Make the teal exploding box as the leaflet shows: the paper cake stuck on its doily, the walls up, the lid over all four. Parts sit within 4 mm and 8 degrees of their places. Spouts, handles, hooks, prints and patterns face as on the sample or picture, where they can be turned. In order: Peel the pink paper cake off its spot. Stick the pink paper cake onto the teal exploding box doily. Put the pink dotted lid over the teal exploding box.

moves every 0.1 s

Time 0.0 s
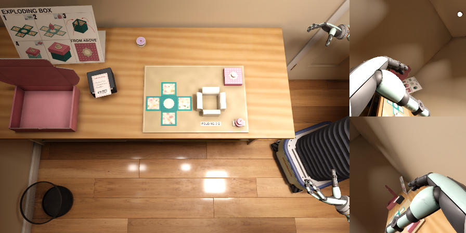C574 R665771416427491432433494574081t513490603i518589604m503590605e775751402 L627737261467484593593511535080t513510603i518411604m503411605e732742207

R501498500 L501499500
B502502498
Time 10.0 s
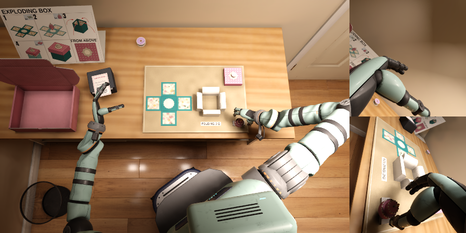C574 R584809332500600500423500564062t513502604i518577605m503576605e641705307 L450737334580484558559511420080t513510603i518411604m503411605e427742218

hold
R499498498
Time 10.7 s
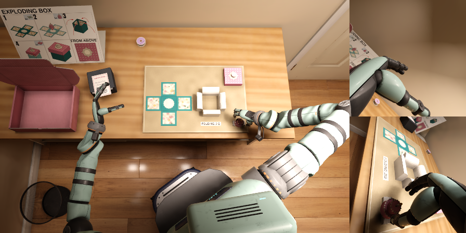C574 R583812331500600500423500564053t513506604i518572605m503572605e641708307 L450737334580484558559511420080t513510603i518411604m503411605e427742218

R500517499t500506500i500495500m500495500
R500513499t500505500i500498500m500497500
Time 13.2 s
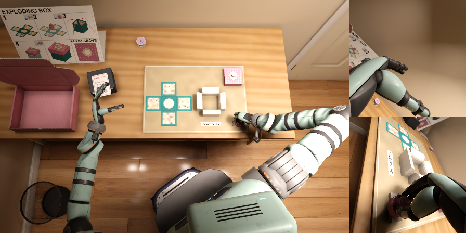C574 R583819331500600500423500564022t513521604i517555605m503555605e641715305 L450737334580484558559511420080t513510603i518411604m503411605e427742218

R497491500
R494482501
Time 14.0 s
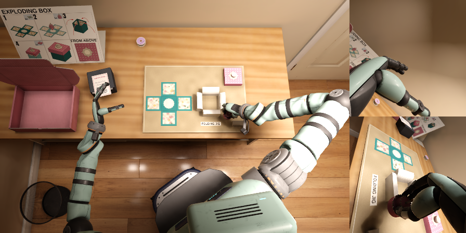C574 R564803337500600500423500564021t513521604i518554605m503555606e633706317 L450737334580484558559511420080t513510603i518411604m503411605e427742218

R451499514
R451500514t500509498
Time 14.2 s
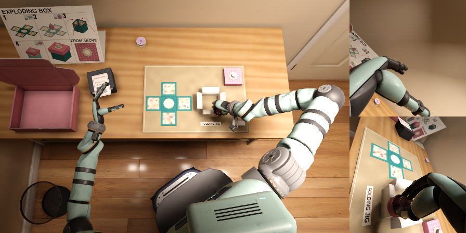C574 R553803340500600500423500564022t513520605i518554605m504555606e626710322 L450737334580484558559511420080t513510603i518411604m503411605e427742218

R452499513t501511497i500494498m500496498
R451499513t501512497m500495498
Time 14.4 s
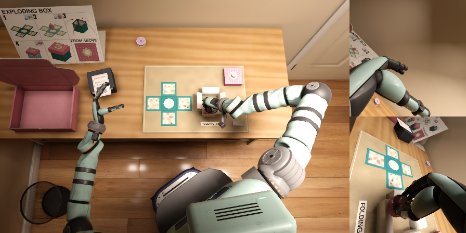C574 R542803344500600500423500564021t513521605i518554605m504555606e619715326 L450737334580484558559511420080t513510603i518411604m503411605e427742218

R451500514t501512497i499493498
R451501514e459513515
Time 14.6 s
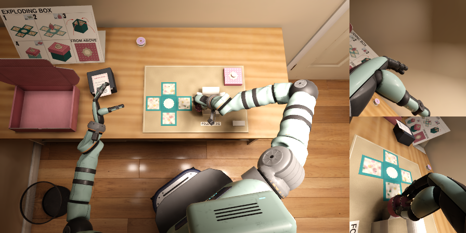C574 R531804347500600500423501564021t513521604i518554605m503555605e611719330 L450737334580484558559511420080t513510603i518411604m503411605e427742218

R452504513e457513513
R453508513e456515509
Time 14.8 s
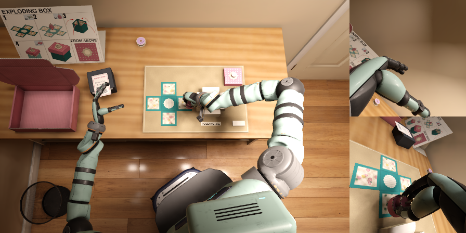C574 R520805350500600500423501564021t513521604i517554605m503555605e601721333 L450737334580484558559511420080t513510603i518411604m503411605e427742218

R456513512
R460517511
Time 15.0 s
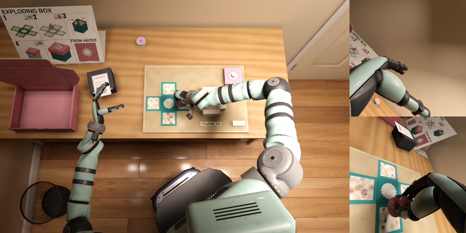C574 R510808353501600499423501564021t513521604i517554605m503555605e591725334 L449737334580484558559511420080t513510603i518411604m503411605e426743218

R469520509
R478520506
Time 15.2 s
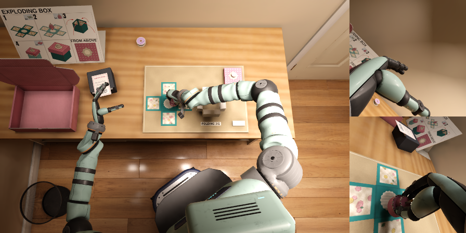C574 R502813356501600499423501564021t513521604i517554605m503555605e582729333 L449737334580484558559511420080t513510603i518411604m503411605e426743218

R486516504
R492511502
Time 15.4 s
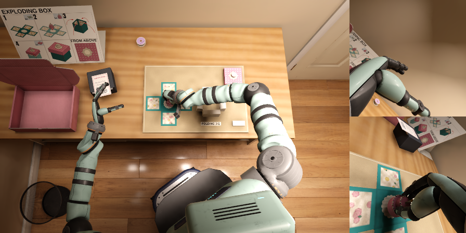C574 R499817357501600500423501564021t513521604i517554605m503555605e577732332 L449737334580484558559511420080t513510603i518411604m503411605e426743218

R497505500
Rt500510497i500494498m500496498
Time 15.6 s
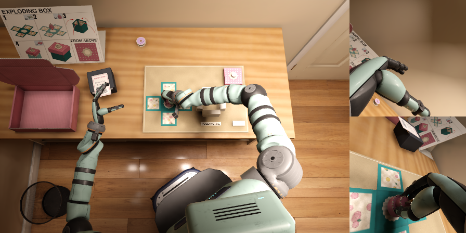C574 R498819357500600500423500564021t513521604i517554605m503555605e576733331 L449737334580484558559511420080t513510603i518411604m503411605e426743218

Rt500508498i500496499m500496499
hold
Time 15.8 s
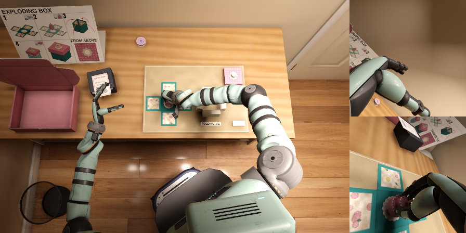C574 R498819357500600500423500564021t513521604i517554605m503555605e576733331 L449737334580484558559511420080t513510603i518411604m503411605e426743218

Rm500497499
hold
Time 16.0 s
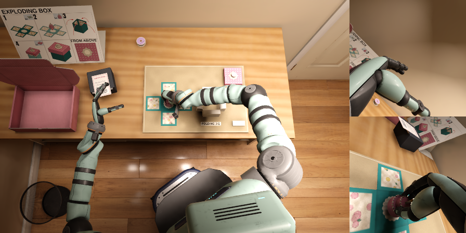C574 R498819357500600500423500564021t513521604i517554605m503555606e576733331 L449737334580484558559511420080t513510603i518411604m503411605e426743218

R501499499
R501499500
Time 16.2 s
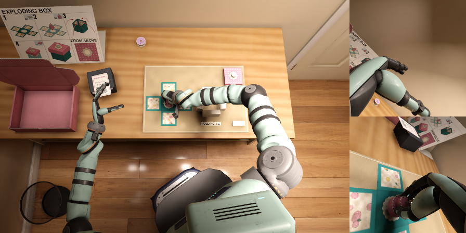C574 R498819357500600500423500564021t513521604i517554605m503555605e576733331 L449737334580484558559511420080t513510603i518411604m503411605e426743218

hold
hold
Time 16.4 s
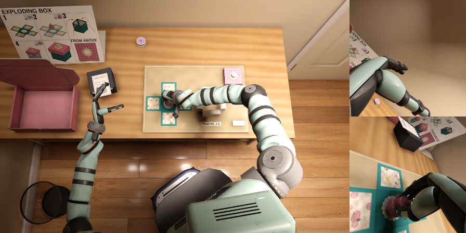C574 R498819357500600500423500564021t513521604i517554605m503555605e576733331 L449737334580484558559511420080t513510603i518411604m503411605e426743218

hold
R500500499
R500502499
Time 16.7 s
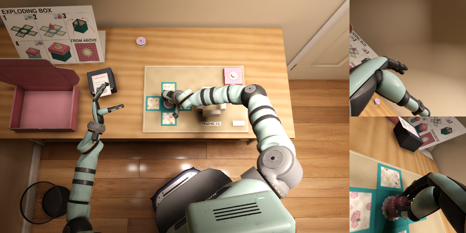C574 R498819357500600500423500564021t513521604i517554605m503555605e576733331 L449737334580484558559511420080t513510603i518411604m503411605e426743218

R501503498500499500500
R501503499
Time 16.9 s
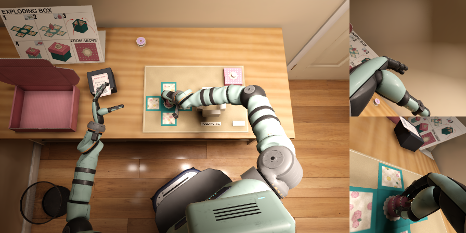C574 R498820357500600500423500564021t513521604i517554605m503555605e575734331 L449737334580484558559511420080t513510603i518411604m503411605e426743218

R500504499
R500504499
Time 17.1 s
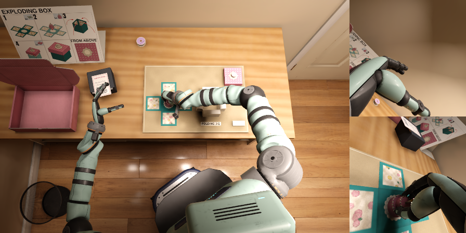C574 R498822357500600500423500563021t513521604i517554605m503555605e575734330 L449737334580484558559511420080t513510603i518411604m503411605e426743218

R501504499
R501504498
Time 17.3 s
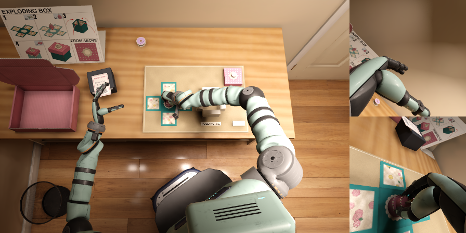C574 R498822357500600500423500563021t513521604i517554605m503555605e574735330 L449737334580484558559511420080t513510603i518411604m503411605e426743218

R501504499t500510498i500495499m501496499
R501498500t501511497i500493498
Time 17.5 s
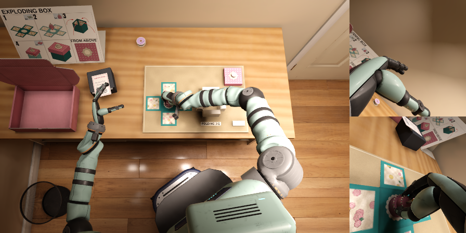C574 R498823357500600500423500563021t513521604i518554605m503555605e574735330 L450736334580484557559511420080t513510603i518411604m503411605e426743218

R501497499i500494498
Rm500495498
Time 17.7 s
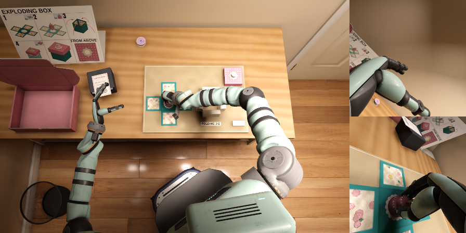C574 R498823357500600500423500564021t513521604i518554605m504556606e574735330 L449737334580484558559511420080t513510603i518411604m503411605e426743218

hold
hold
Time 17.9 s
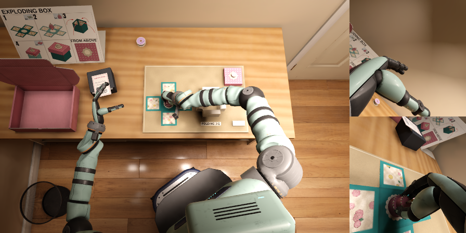C574 R498823357500600500423500564021t513521604i518554605m503555605e575735330 L449737334580484558559511420080t513510603i518411604m503411605e426743218

hold
R501491499
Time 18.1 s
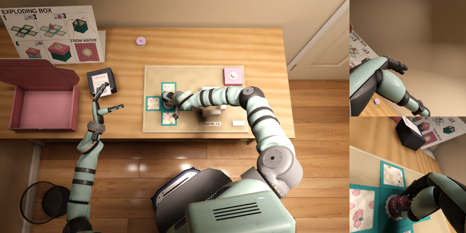C574 R498822357500600500423500564021t513521604i518554605m503555605e575735330 L449737334580484558559511420080t513510603i518411604m503411605e426743218

R501482499
R502473499
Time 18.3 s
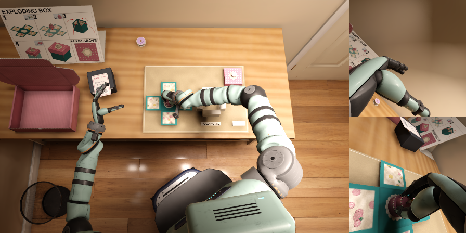C574 R498819357500600500423500564021t513521604i518554605m503555605e576733331 L449737334580484558559511420080t513510603i518411604m503411605e426743218

R505467499
R514467499t501512497i499494498
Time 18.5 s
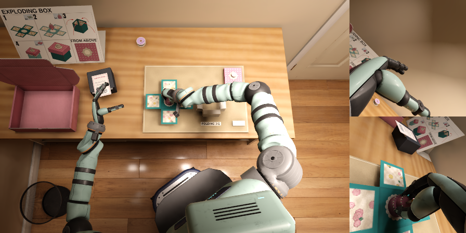C574 R499812357500600500423500564021t513521604i518554605m503555605e580729333 L449737334580484557559511420080t513510603i518411604m503411605e426743218

R525472499
R534483499
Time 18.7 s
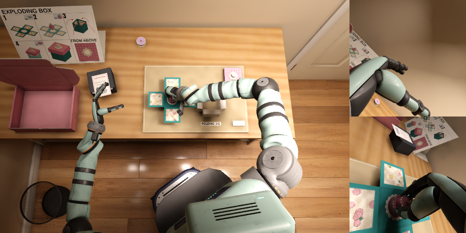C574 R504806357500600500423500564021t513521604i518554605m503555605e586725335 L449737334580484557559511420080t513510603i518411604m503411605e426743218

R539494499
R541498499e531489497
